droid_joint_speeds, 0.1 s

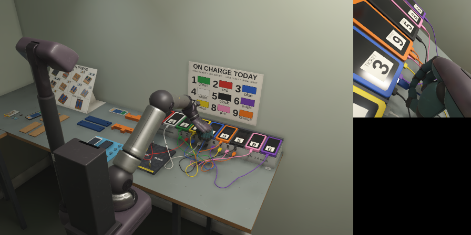R joints 10 48 20 70 -55 81 112, 626 -113 892, -7 -6 -100, -1 -100 6, 0, tips 17 41 108, 19 54 110, 7 45 62, -10 43 56, -22 42 51. Torso joints 594. Base. Camera -621 -645 1802, 76 43 -49, 49 -87 0

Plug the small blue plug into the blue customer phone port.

[-0.02, 0.07, -0.01, -0.12, 0.00, 0.03, -0.05, 1.00, 0.000, 0.000, 0.000, 0.000, 0.000, 0.000, 0.000, 0.000, 0.000, 0.000, 0.000, 0.000, 0.000, 0.000, 0.000, 0.000, 0.000, 0.000, 0.00]
